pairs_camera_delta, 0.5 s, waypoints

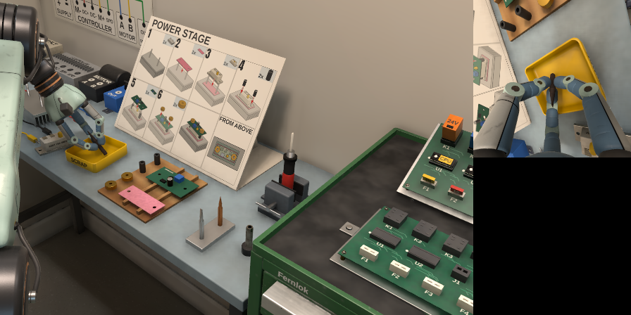R -329 -38 1158, 50 75 43, -86 40 32, 7, tips 0 -11 147, 10 6 147, -11 6 147. Base. Camera 641, 3 -84 -54

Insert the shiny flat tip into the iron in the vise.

position x=+0 y=-6 z=-4 rotation rx=+0.0 ry=-0.4 rz=-0.3 grip=+21 thumb thumb_x=+0 thumb_y=-12 thumb_z=-1 index index_x=+10 index_y=+5 index_z=-1 middle middle_x=-8 middle_y=+5 middle_z=-1
